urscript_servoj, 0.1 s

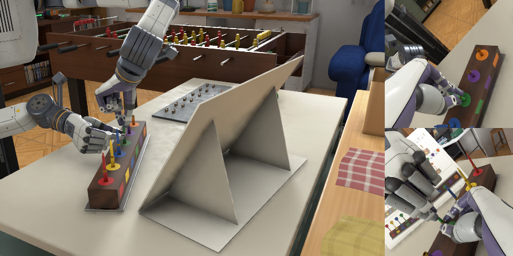R joints -7 -2 -53 106 -65 -47 138, 437 129 73, 62 73 -28, 76 -65 0, 0, tips 15 38 125, 16 55 125, 7 45 63, -10 43 56, -22 42 51. L joints 91 29 -107 89 122 -95 -126, 443 134 110, 0 0 -100, 100 -4 0, 0, tips 17 -39 124, 17 -54 125, 7 -45 63, -10 -43 56, -22 -41 51. Torso joints 657. Base. Camera 1098 -397 448, -58 71 -40, 78 63 0
servoj([-0.1277, -0.0322, -0.9310, 1.8554, -1.1411, -0.8261, 2.4105]) # right
rq_move(255) # right
set_thumb([0.015, 0.038, 0.125]) # right
set_index([0.016, 0.055, 0.125]) # right
set_middle([0.007, 0.045, 0.063]) # right
set_ring([-0.010, 0.043, 0.056]) # right
set_little([-0.022, 0.042, 0.051]) # right
servoj([1.5878, 0.5001, -1.8697, 1.5573, 2.1287, -1.6496, -2.1928]) # left
rq_move(255) # left
set_thumb([0.017, -0.039, 0.124]) # left
set_index([0.017, -0.054, 0.125]) # left
set_middle([0.007, -0.045, 0.063]) # left
set_ring([-0.010, -0.043, 0.056]) # left
set_little([-0.022, -0.041, 0.051]) # left
set_torso([0.657])
set_base([0.000, 0.000, 0.0000])

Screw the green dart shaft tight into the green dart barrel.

servoj([-0.1251, -0.0346, -0.9310, 1.8446, -1.1454, -0.8223, 2.4175]) # right
set_thumb([0.016, 0.049, 0.121]) # right
set_index([0.017, 0.046, 0.121]) # right
set_ring([-0.010, 0.043, 0.055]) # right
servoj([1.5991, 0.4077, -1.8902, 1.5953, 1.9641, -1.7904, -2.5258]) # left
rq_move(254) # left
set_thumb([0.015, -0.050, 0.120]) # left
set_index([0.018, -0.044, 0.121]) # left
set_little([-0.021, -0.041, 0.051]) # left
set_torso([0.659])
